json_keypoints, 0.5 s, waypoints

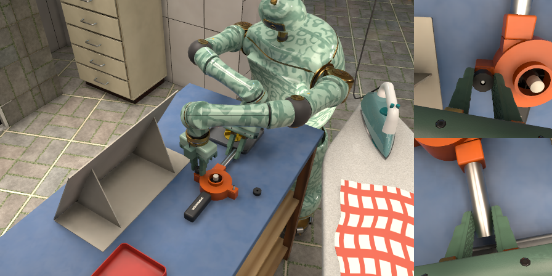R 562 177 839, 53 19 -83, 34 -94 0, 24. L 713 189 871, 0 0 -100, -17 99 0, 24. Base. Camera 1200 868 1722, -46 -60 -66, -79 61 0
{"right": {"points": [498.1, 154.8, 938.7, 554.4, 197.5, 839.4, 569.0, 156.4, 839.5]}, "left": {"points": [712.9, 189.6, 990.8, 708.9, 210.8, 870.7, 716.3, 167.2, 870.9]}, "base": [0.0, 0.0, 0.000]}

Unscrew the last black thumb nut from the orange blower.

{"right": {"points": [497.6, 154.2, 938.8, 557.9, 186.3, 839.7, 564.4, 167.4, 839.5]}, "left": {"points": [713.0, 189.0, 990.9, 702.7, 191.7, 870.9, 721.9, 186.0, 870.8]}, "base": [-0.1, 0.5, 0.000]}
